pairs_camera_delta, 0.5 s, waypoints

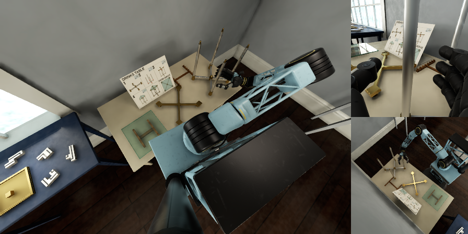R 347 -306 944, -99 -11 5, 12 -91 40, 100, tips 0 -64 176, 30 60 178, 0 60 178, -30 60 178. Base. Camera 1615, 0 -41 -91

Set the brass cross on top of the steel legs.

position x=+49 y=-1 z=-18 rotation rx=-0.8 ry=+4.2 rz=-0.5 thumb thumb_x=+0 thumb_y=+1 thumb_z=+0 index index_x=+0 index_y=+1 index_z=+0 middle middle_x=+0 middle_y=+1 middle_z=+0 ring ring_x=+0 ring_y=+1 ring_z=+0
